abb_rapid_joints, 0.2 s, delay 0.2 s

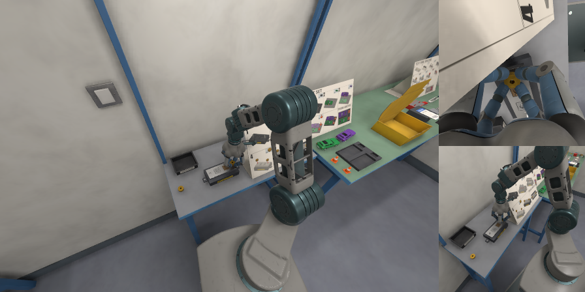R joints 48 -62 22 119 0 39 -115, 503 -40 68, 0 0 -100, -63 78 -1, 21, tips 0 -20 156, 20 0 156, 0 21 157, -20 0 156. Torso joints 589. Base. Camera 17 145 759, 66 -15 -74, -23 -97 0
MoveAbsJ [47.5,-61.8,22.1,118.8,0.4,38.9,-114.9], vmax, fine, tool0;
g_MoveTo 21.3;
Set_thumb [0.0,-19.7,156.4];
Set_index [20.3,0.0,156.2];
Set_middle [0.0,20.6,156.8];
Set_ring [-20.0,0.0,156.5];
Set_torso [588.5];
Set_base [0.0,0.0,0.0];

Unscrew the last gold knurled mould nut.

MoveAbsJ [46.5,-60.5,21.2,119.3,0.4,39.5,-104.1], vmax, fine, tool0;
g_MoveTo 25.9;
Set_thumb [0.0,-23.2,156.7];
Set_index [23.8,0.0,156.4];
Set_middle [0.0,24.1,157.0];
Set_ring [-23.5,0.0,156.7];
Set_base [0.2,0.0,0.0];
